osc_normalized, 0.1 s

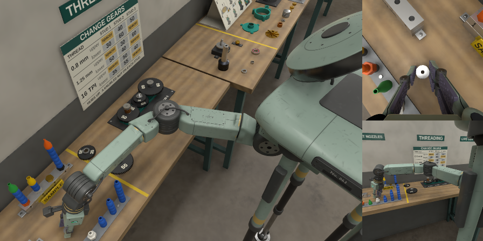R 512 674 28, 16 37 -92, 92 -39 1, 29. Base. Camera -24 648 1015, 48 -44 -76, -68 -73 0

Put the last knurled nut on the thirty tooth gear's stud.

[0.009, -0.020, 0.035, 0.000, 0.000, 0.000, 0.72, 0.000, 0.000, 0.000]
